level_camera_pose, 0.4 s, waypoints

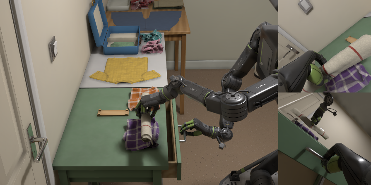R 184 1132 1559, -94 35 5, -35 -94 1, 0, tips 15 42 122, 19 51 124, 5 48 122, -10 41 57, -21 41 52. L -4 924 1406, -26 97 0, 97 26 -3, 32, tips 15 -19 125, 24 -67 126, 6 -66 126, -10 -43 56, -22 -42 51. Base. Camera 1828, -2 50 87, 100 3 0
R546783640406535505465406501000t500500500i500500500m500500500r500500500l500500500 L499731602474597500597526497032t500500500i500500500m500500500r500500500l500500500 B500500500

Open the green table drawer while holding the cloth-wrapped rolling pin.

R565783639406534505466406501000t504528485i501484492m500491494r499502499 L499731602474597500596526497018t502475494i499512497m499511496r501500500
